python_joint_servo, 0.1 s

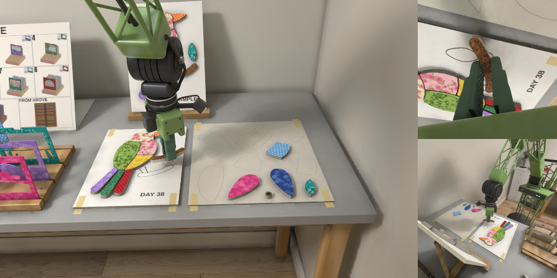R joints -7 49 95 0 35 49, 912 105 27, 1 0 -100, -67 -74 0, 13. Torso joints 628. Camera 358 -220 503, 77 31 -56, 35 -94 -4
arm.servo_j([-0.123, 0.864, 1.665, -0.003, 0.607, 0.863])
arm.gripper.move(0.013)
torso.move(0.628)

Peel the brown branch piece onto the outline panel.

arm.servo_j([-0.145, 0.856, 1.715, 0.002, 0.573, 0.920])
arm.gripper.move(0.008)
